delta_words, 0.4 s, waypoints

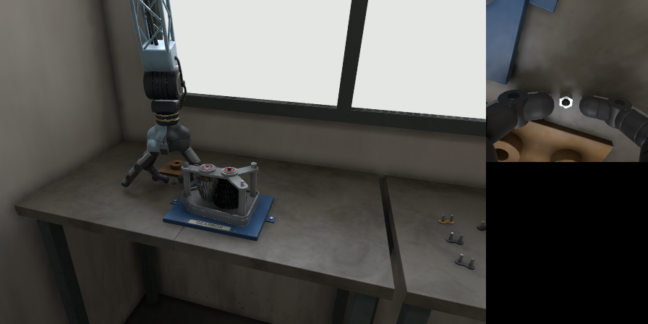R -193 453 818, 1 100 -1, -100 1 -2, 24, tips 0 -25 158, 30 124 157, 0 22 160, -30 124 157. Camera 463, 0 43 90, 100 -1 0

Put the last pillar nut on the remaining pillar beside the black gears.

R right 1 up 1 away 1 tipaway 0 close 7t500506500i500500501m500495500r500500500
